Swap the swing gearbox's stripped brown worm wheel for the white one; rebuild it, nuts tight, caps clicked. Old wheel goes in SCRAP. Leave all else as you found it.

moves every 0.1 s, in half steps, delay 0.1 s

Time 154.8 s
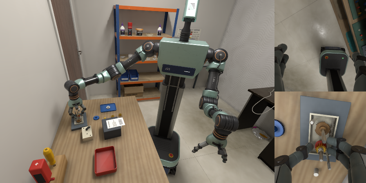C531 R400664439500600500415500447027t500478645i512521647m488521646e459602494 L603659363500600500404500528126t500575645i512426647m488426647e624626435

R503432503
R504426501
R507440492497496501500
R510462484497490503500
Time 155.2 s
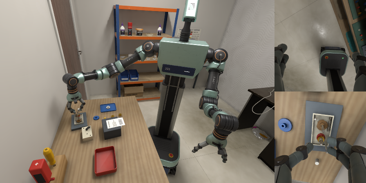C531 R400651439499600499415499447027t500478645i512521647m488521646e456599496 L603659363500600500404500528126t500575645i512426647m488426647e624626435

R514484478495486507500
R518496473495482509500
R516510478495486507500
R511516487
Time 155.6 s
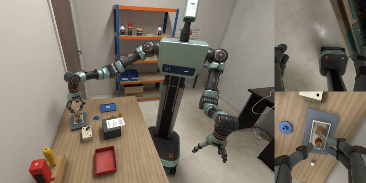C531 R403650433495600496422493438027t500478645i512521647m488521646e457601496 L603659363500600500404500528126t500575645i512426647m488426647e624626435

R506512496
hold
R501498503
hold
R503500503t500503500i500496500m500497500
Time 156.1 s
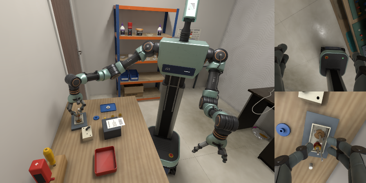C531 R403652433495600496422493438027t500478645i512521647m488521646e458602496 L603659363500600500404500528126t500575645i512426647m488426647e624626435

R504516501t500504500i500495500m500496500
R502536501t500504500
R502550501t500501500i500499500m500499500
R501554503t500504499i500496499m500497499
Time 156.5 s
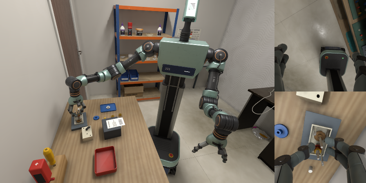C531 R403659432495600496422493438019t500481645i512517647m488518646e459604494 L603659363500600500404500528126t500575645i512426647m488426647e624626435

R504552501t500501500i500499500m500499500
R504540501t500503499i500496499m500498500
R504522501t500500501i500501500m500499501
Rt500501500i500499500m500499500
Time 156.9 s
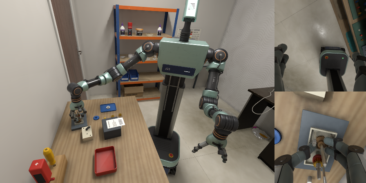C531 R403668433495600496422493438015t500484645i512514646m488516646e461606493 L603659363500600500404500528126t500575645i512426647m488426647e624626435

Rt500499501i500502501
hold
Rt500503500i500496500m500497500
Rt500505500i500495500m500496501
Rt500505500i500494500
Rt500505500i500495500m500495500
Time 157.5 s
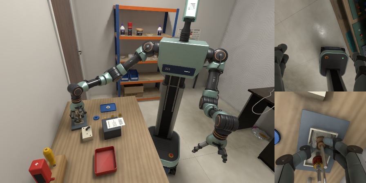C531 R403668433495600496422493438010t500486645i512512647m488513647e461606493 L603659363500600500404500528126t500575645i512426647m488426647e624626435

Rt500499500i500497500m500494500
Rt500499500i500499500m500497500
Rt500504498i500496498m500497498
Rt500509497i500494498m500496498
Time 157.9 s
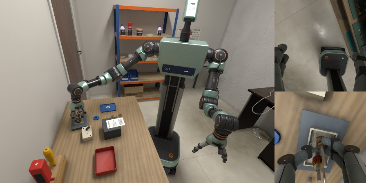C531 R403668432495600496422493438008t500486646i512511647m488510647e461606493 L603659363500600500404500528126t500575645i512426647m488426647e624626435

Ri500494498m500496498
hold
hold
R502478501 L496486494495500502500
R502456501 L488472485492500504500
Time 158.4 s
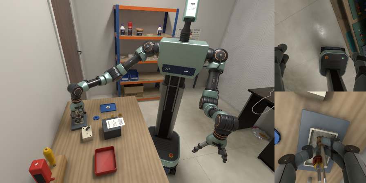C531 R403668433495600496422493438005t500488645i512510647m488510647e461606493 L603659363500600500404500528126t500575645i512426647m488426647e624626435

R501434503 L484462479490502505500
R503426503 L483460481489502507500
R503426503 L482456479487502508500
R504436499500498500500 L481452476487500508500
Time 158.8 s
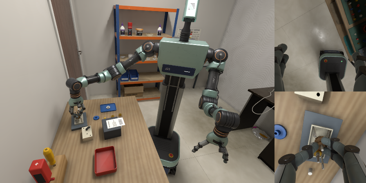C531 R403655433494600496422493438005t500488646i512510647m488511647e458602496 L599651359496600492404498529126t500575645i512426647m488426647e622624433

R518452492500496500500 L479448475485500507500
R537470479500492500500 L479444475485502507500
R564486463501482498500 L479440475485502507500
R583498451501472498500 L477436475484502509500
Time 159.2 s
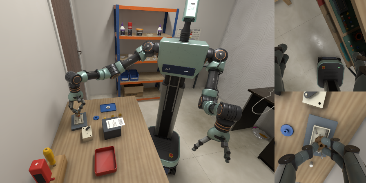C531 R408647429495600495425493434005t500488646i512510647m488511647e459603494 L594640353491598482405497530126t500575645i512426647m488426647e619621430

R595506443500468500500 L476434477482502508500
R597510441502470501500 L478432479481502510500
R597512441502472501500 L477428481481502510500
R597510441501474498500 L477424481480502510500
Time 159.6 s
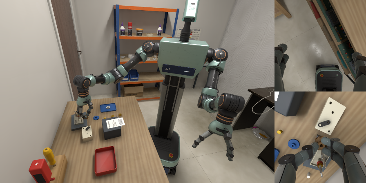C531 R427649417496600495441494419005t500488646i512510647m488511647e468611487 L588626347484594470405494532126t500575645i512426647m488426647e616617427

R598510440499472497500 L477420481480502510500
R597510441500472500500 L478420484480502510500
R597512441500472500500 L479418486481502512500
R597512441500472500500 L480416491481502512500
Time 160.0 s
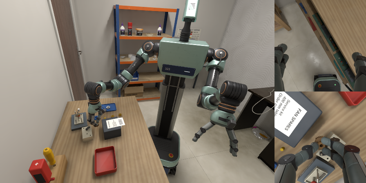C531 R447651404498600495458494409005t500488645i512510647m488511647e481617476 L583610343478587457406493534126t500575645i512426647m488426647e612613424

R597512441500472500500 L482414491479502512500
R596512441498472499500 L483414494480502510500
R597512441498472499500 L484414498480502510500
R595512443500474500500 L483414500480502510500
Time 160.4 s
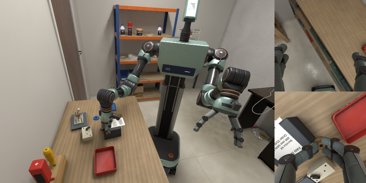C531 R467655392499600494478494403005t500488645i512510647m488511647e496619465 L578592341470578445408491537126t500575645i512426647m488426647e608607421

R595512443499474502500 L484416503479502512500
R596514441497474501500 L486414503479502512500
R598512440498474499500 L487416508481502510500
R595512443498474499500 L490420509481502510500
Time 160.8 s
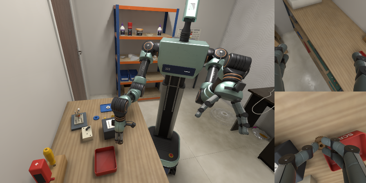C531 R487658379500600494497494400005t500488645i512510647m488511647e510617456 L575574341464567435409489540126t500575645i512426647m488426647e605602419

R597512441498472499500 L489418513481502510500
R592512446497474501500 L491424514481502510500
R584510449497478501500 L492424516482502508500
R571508457498480499500 L494426517482504508500
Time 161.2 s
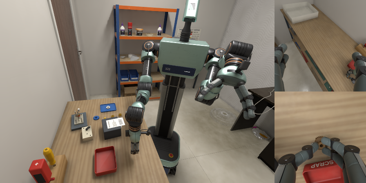C531 R507661366501600493516493402005t500488645i512510647m488511647e521609448 L572558343459555427410488542126t500575645i512426647m488426647e602597417

R540502478 L494432517484502509500
R515500495500496500500 L493434519484502509500
L494438521485502507500
R499496504498500499500 L494442521485502507500
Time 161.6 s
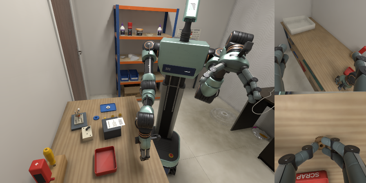C531 R514662362501600494523494403005t500488645i512510647m488511647e523605445 L571543346454543422412488545126t500575645i512426647m488426647e600593416

R499496504 L497446520487502508500
L500450519489502507500
L500456517490502505500
L501462515490500505500
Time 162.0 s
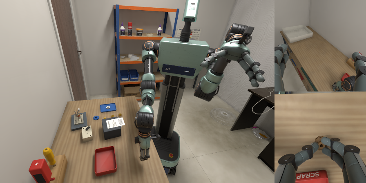C531 R514662362502600493523493403005t500488645i512510647m488511647e523606445 L570533349451534420413488548126t500575645i512426647m488426647e598589415

L500476511
L500488506
Ri500494497
hold
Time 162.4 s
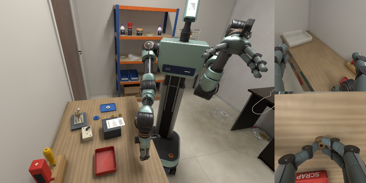C531 R514662362502600493523493403005t500488645i512510647m488511647e523606445 L570528351451531418413488548126t500575645i512426647m488426647e597588415

hold
hold
R499498504 L501498504
R499500504 L502498507
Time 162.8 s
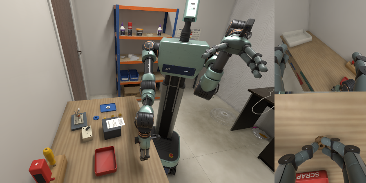C531 R514662362502600493523493403005t500488645i512510647m488511647e523606445 L570529350451531418413488548126t500575645i512426647m488426647e597588415

hold
hold
hold
B502502497
B506508488
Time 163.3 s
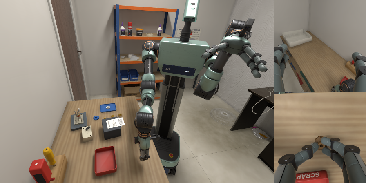C531 R513662362502600493523493403005t500488645i512510647m488511647e523606445 L570529351451531418413488548126t500575645i512426647m488426647e597588415

B514517474
L503500497 B521525460
B529533447
L505502491 B534538439
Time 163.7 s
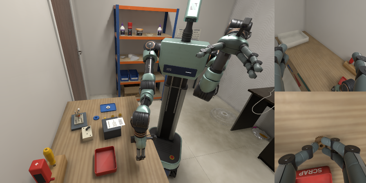C531 R506662361501600493514492401005t500488646i512510647m488511647e522605442 L561528345444531423417488555126t500575645i512426647m488426647e593588404

B539544430
B541547424
B542547422
B544547421
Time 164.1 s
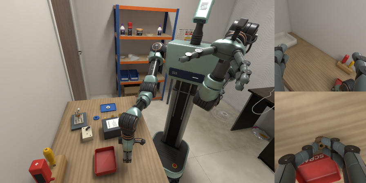C531 R489662359500600493494493400005t500488646i512510647m488511647e522605435 L541529331430531436430488571126t500575645i512426647m488426647e583588383

B541545425
B537541433
B532536441
B526530451
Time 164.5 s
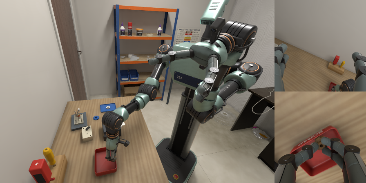C531 R471662360498600493473493404005t500488646i512510647m488511647e520606429 L516529323418531452447488584126t500575645i512426647m488426647e569588365

B519522463
B512514477
hold
hold
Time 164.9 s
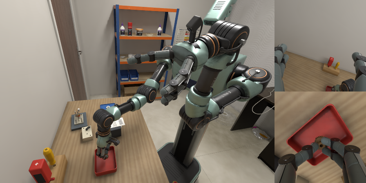C531 R463662363498600493464493407005t500488646i512510647m488511647e519606427 L504529321413531460455488589126t500575645i512426647m488426647e562588360

hold
hold
hold
hold
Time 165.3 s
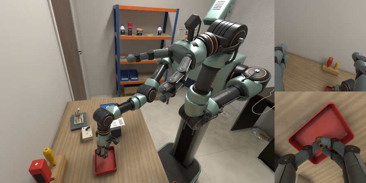C531 R464662364498600493464492407005t500488646i512510647m488511647e518606427 L505528323413530460455488589126t500575645i512426647m488426647e563588360

hold
hold
hold
hold
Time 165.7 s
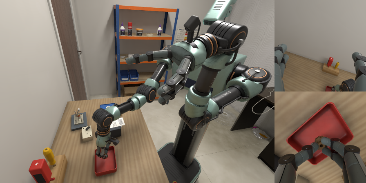C531 R464662363498600493464493407005t500488646i512510647m488511647e518606427 L504529322414531460455488589126t500575645i512426647m488426647e563588360

R502500501
R501512496
R502524494
R501532496
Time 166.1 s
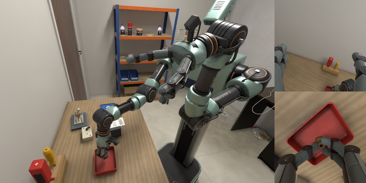C531 R464664363498600493464493407005t500488646i512510647m488511647e518605427 L504528322414531460455488589126t500575645i512426647m488426647e563588360

R502532501
R501532503
R503528503
R501516503
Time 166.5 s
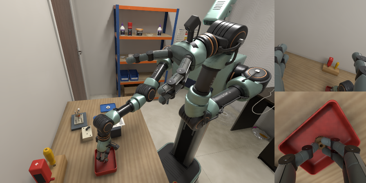C531 R463672362498600493464493407005t500488646i512510647m488511647e517603426 L504528322414531460455488589126t500575645i512426647m488426647e563588360

hold
hold
hold
Rt500503499i500497499m500497499
Rt500499500i500499500m500499500
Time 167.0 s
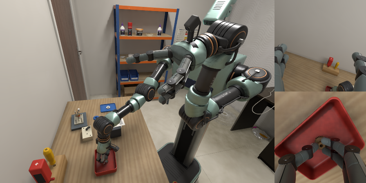C531 R463673362498600493464493407005t500488646i512510647m488511647e516603426 L504528322414531460455488589126t500575645i512426647m488426647e563588360

Rt500498500i500502500m500502500
Rt500498500i500503500m500503500
Rt500497500i500504500m500505500
Rt500497500i500504500
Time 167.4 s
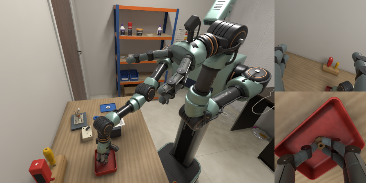C531 R463673362498600493464493407010t500486646i512512647m488513647e516603426 L504528322414531460455488589126t500575645i512426647m488426647e563588360

hold
hold
hold
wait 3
R504484501
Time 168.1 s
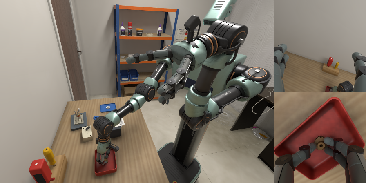C531 R463673362498600493464493407016t500483646i512516647m488516647e516603426 L504528322414531460455488589126t500575645i512426647m488426647e563588360

R504460501
R495446513500502500500
R481448529502504501500
R461460550502508501500
